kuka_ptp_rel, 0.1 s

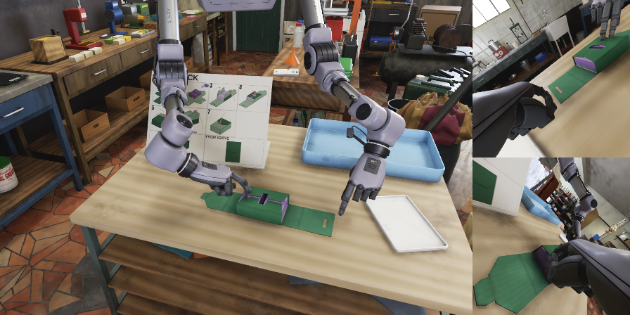R joints 22 5 67 56 -81 -97, 523 -156 896, 18 23 -96, 3 97 24, 17, tips 33 78 95, 27 111 121, 5 109 126, -11 37 59, -27 36 55. L joints 32 0 52 31 -62 -50, 600 179 888, -8 -7 -99, -74 67 1, 0, tips 33 -79 95, 26 -110 121, 5 -40 64, -11 -38 59, -27 -36 55. Torso joints 631. Base. Camera 1217 -285 1467, -83 19 -53, 23 97 -1

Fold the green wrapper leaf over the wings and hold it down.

R: PTP_REL {A1 -0.02, A2 0.01, A3 0.05, A4 0.00, A5 -0.02, A6 0.03}
R: GRIP(13.7)
R: SET_middle({middle_x 0.0, middle_y 0.3, middle_z -1.6})
L: PTP_REL {A1 -0.03, A2 -0.01, A3 0.06, A4 -0.01, A5 -0.03, A6 0.02}
